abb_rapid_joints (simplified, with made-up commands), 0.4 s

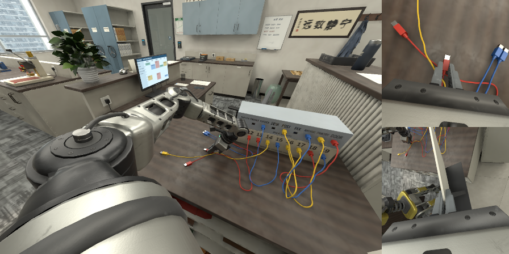R joints 131 65 -121 81 -41 88 -35, 452 -324 328, 4 58 -81, 77 -54 -35, 4. L joints 82 45 -111 74 77 -91 153, 447 405 19, -27 46 -85, 86 50 0, 14. Torso joints 461. Base. Head 55 35. Camera 90 72 501, 47 67 -57, 82 -57 0
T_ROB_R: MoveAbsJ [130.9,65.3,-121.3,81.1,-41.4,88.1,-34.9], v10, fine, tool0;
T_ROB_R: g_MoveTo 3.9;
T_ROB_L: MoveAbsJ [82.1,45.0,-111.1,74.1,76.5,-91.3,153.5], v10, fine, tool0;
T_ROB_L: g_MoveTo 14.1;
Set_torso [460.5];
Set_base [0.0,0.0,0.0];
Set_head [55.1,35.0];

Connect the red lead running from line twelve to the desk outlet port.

T_ROB_R: MoveAbsJ [131.0,65.3,-121.2,80.8,-41.1,88.5,-34.8], v10, fine, tool0;
T_ROB_R: g_MoveTo 0.0;
T_ROB_L: MoveAbsJ [83.4,46.1,-110.7,76.1,76.5,-92.6,153.8], v30, fine, tool0;
T_ROB_L: g_MoveTo 0.0;
Set_base [0.1,0.0,0.0];
